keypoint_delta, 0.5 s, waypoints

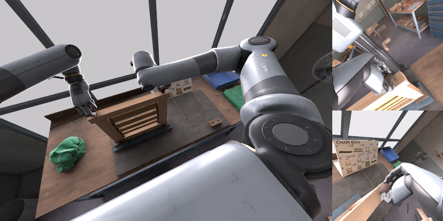R -19 427 453, 0 100 0, 71 0 70, 25, tips 17 25 123, 25 67 124, 6 67 125, -14 43 57. L -355 427 297, 1 100 1, -40 -1 91, 25, tips 17 -26 123, 25 -67 124, 6 -67 125, -14 -42 56. Base. Head -24 55. Camera 870, 0 82 57, 100 0 0

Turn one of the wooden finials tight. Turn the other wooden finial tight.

R501499500494501495504501504t500496500i500503500m500504500r500500500 L501499500496501505502501493t500503500i500496500m500496500r500500500 B500500500
